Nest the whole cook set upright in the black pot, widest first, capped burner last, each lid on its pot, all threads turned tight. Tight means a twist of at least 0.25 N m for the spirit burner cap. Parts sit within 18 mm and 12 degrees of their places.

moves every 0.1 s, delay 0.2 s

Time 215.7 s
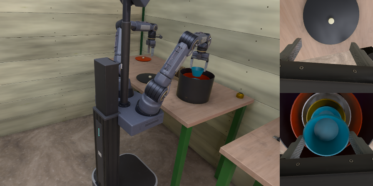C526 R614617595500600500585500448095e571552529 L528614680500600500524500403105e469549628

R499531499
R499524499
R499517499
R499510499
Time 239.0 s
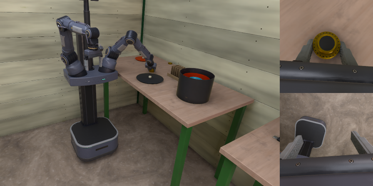C526 R427614563500600500438500422105e366550612 L539670730519573565596500472053e484574654

hold
hold
hold
hold
hold
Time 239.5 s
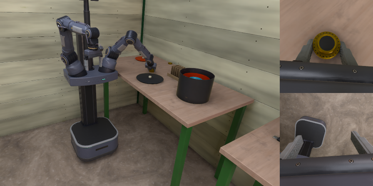C526 R427614563500600500438500422105e366550612 L539670730519573565596500472054e483574654

L499498501
L499495501
L499490501
L500480501
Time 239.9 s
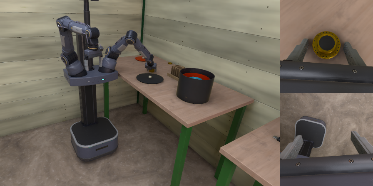C526 R427614563500600500438500422105e366550612 L539670730519573565596500472076e484574654

L501469503
L507462511500501500500
L514462522500502500500e496476526
L524469536500503500500e510482534
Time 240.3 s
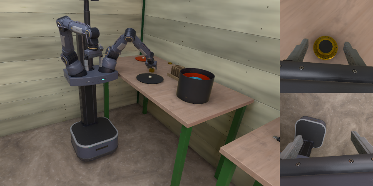C526 R427614563500600500438500422105e366550612 L539662730519573565596500472076e480569656

L531478546500504500500e522491538
L535488550501505500500e528499540
L538493552501505499500
L537497551500505499500
